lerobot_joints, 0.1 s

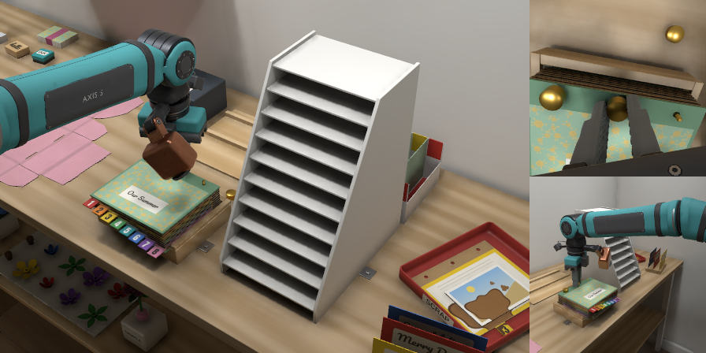R joints 6 18 84 0 78 160, 832 -84 96, 0 0 -100, 24 -97 0, 19. Base. Camera -3 -709 884, 69 37 -62, 46 -89 -2
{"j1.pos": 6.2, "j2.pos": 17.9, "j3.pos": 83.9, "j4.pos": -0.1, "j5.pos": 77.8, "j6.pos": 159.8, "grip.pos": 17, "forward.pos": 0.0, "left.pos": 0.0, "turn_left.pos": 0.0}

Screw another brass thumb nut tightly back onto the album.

{"j1.pos": 6.1, "j2.pos": 17.9, "j3.pos": 83.9, "j4.pos": -0.1, "j5.pos": 77.9, "j6.pos": 169.6, "grip.pos": 0, "forward.pos": -0.1, "left.pos": 0.0, "turn_left.pos": 0.0}
